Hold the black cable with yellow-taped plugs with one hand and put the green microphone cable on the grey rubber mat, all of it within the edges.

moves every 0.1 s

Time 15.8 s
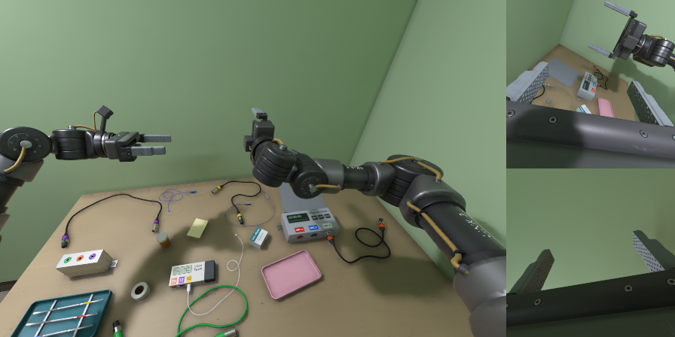C539 R496571378482513598495599486110e582574323 L436572363597514522525474407110e358585289

R488533487499495487500e494489503
R494531489499497488500e495488503
R498530490499497489500
R501527492500498490500
R504525494500498490500
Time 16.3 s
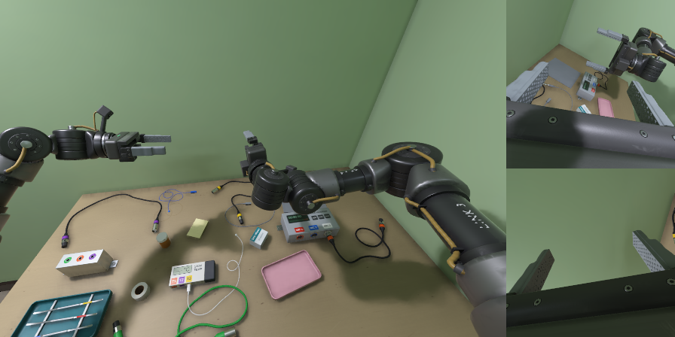C539 R493586373480518596516598485110e580567325 L436572363597514522525474407110e358585289

R506523495500499491500e498489501
R507521495499499492500e497492501
R507517496500499493500e499491501
R508515498500499493500e500493500
R508512499500500494500
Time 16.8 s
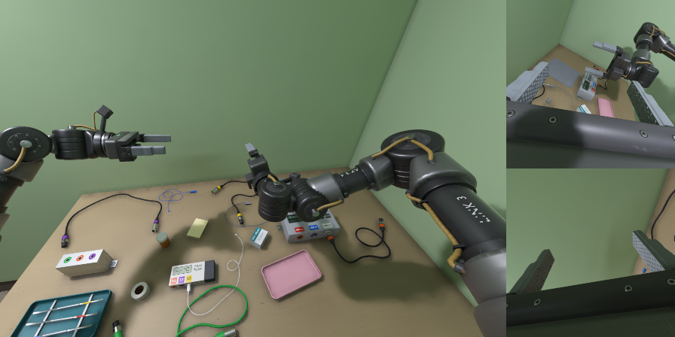C539 R497595371481520596529595486110e579561325 L436572363597514522525474407110e358585289

R507510499499500496500
R505507499500500497500
R504505499
hold
hold
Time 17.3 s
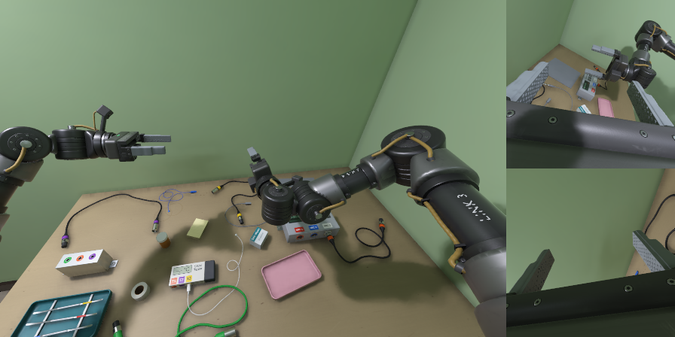C539 R499598371482521596532594486110e579558326 L436572363597514522525474407110e358585289

hold
hold
R501501498500498498495 L503504502499497501495
R500502496500495496491 L507509504499494503490
R499503492499491493500 L512514506498490504500
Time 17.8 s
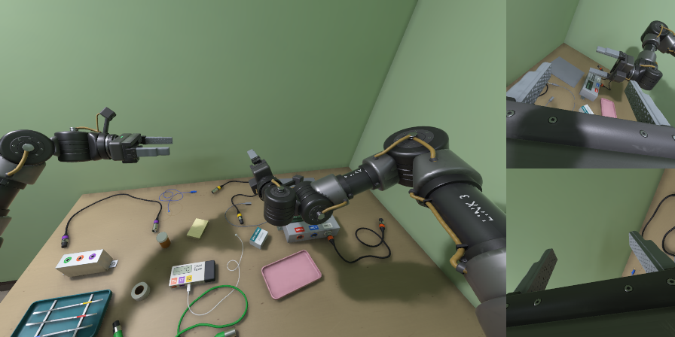C539 R499598370479522595537592487101e580559325 L437574364595516527530474408100e359587288

R499505490499489491495 L515518509497487505492
R499506488499486490500 L517521511496485506500
R498505487500485490495 L518523511496484507495
R500506487500485490500e533554476 L518523511496483507500
R499504488500485490496e525537480 L517523510496483507495
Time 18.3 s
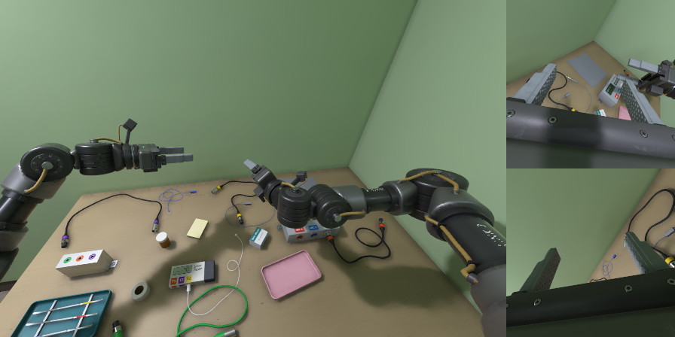C539 R497601363461529587554584497087e595579317 L446586370582529550557473422085e361593288

R501507488499485489500e520515488 L515523510496483507500
R500506487499485489495e513491497 L516524510496483507495
R500508487499485489500 L516524510496483507500
R500508486499485489495 L516523510496484507495
R501508485499485489500 L516523510496484507500
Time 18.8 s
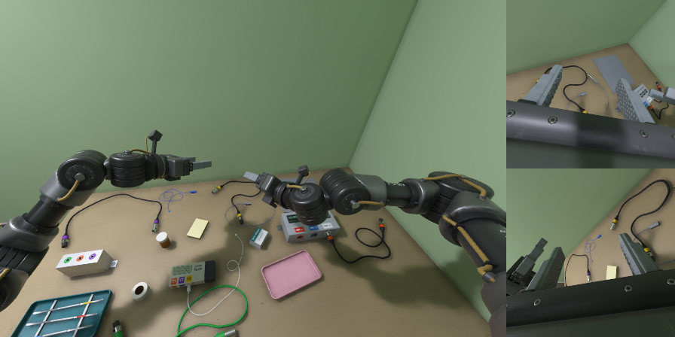C539 R497605357446539575568572512077e603579314 L454598375560542568579477444075e369598293

R500509484499485488496 L516523510496483508495
R499510483500485488500 L515522509496483507500
R498513479501486488495 L515522509496483507495
R497520472503487488500 L515523509496483507500
R495525465505487488495 L516523509496483508495
